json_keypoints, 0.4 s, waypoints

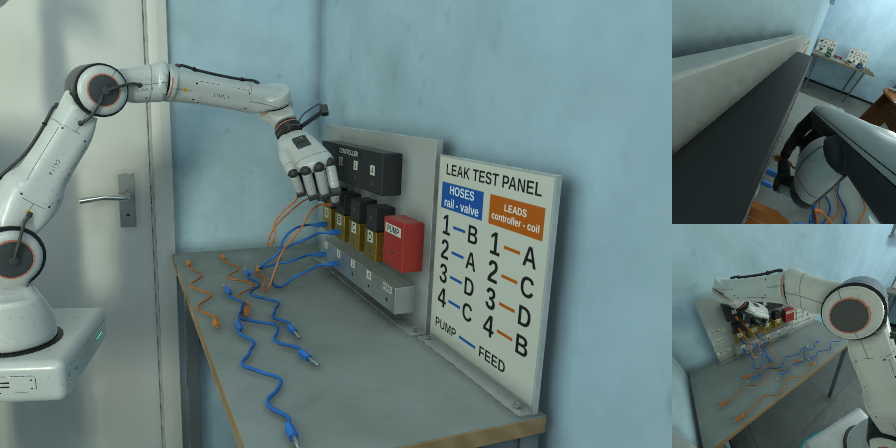R 702 199 190, 31 7 -95, 23 -97 0, 0, tips 24 54 155, 26 77 157, 10 64 89, -15 61 79, -32 59 72. Base. Camera 545 -1131 436, 12 97 -21, 99 -12 2
{"arm": {"points": [664.8, 190.1, 304.0, 699.6, 208.5, 190.2, 704.3, 189.0, 190.3], "thumb": [23.5, 54.1, 154.5], "index": [26.1, 77.0, 157.2], "middle": [9.5, 64.1, 88.5], "ring": [-14.6, 61.2, 79.1], "little": [-31.8, 59.1, 72.0]}, "base": [0.0, 0.0, 0.000]}

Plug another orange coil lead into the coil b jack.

{"arm": {"points": [675.5, 191.9, 306.6, 710.6, 210.5, 192.9, 715.4, 190.6, 193.0], "thumb": [30.1, 81.7, 137.6], "index": [32.3, 51.9, 139.1], "middle": [9.5, 64.1, 88.6], "ring": [-14.7, 61.3, 78.7], "little": [-31.4, 59.0, 72.5]}, "base": [-0.1, -0.1, 0.000]}
